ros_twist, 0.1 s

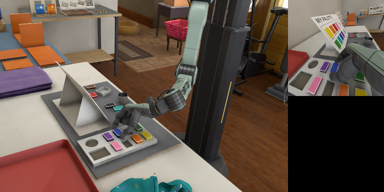R 625 248 43, 67 6 -74, 8 -100 0, 25, tips 20 26 149, 20 85 150, 8 54 76, -14 52 67. Base. Camera 1016 1057 689, -46 -75 -47, -87 49 6

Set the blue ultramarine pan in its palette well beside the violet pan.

twist: {linear: {x: 0.000, y: 0.000, z: 0.000}, angular: {x: 0.00, y: 0.00, z: 0.00}}
gripper: {position: 0.010}
thumb: {thumb_x: -0.005, thumb_y: -0.069, thumb_z: 0.012}
index: {index_x: -0.002, index_y: 0.061, index_z: 0.008}
middle: {middle_x: 0.000, middle_y: 0.000, middle_z: 0.000}
ring: {ring_x: 0.000, ring_y: 0.000, ring_z: 0.000}
cmd_vel: {linear: {x: 0.000, y: 0.000}, angular: {z: 0.00}}
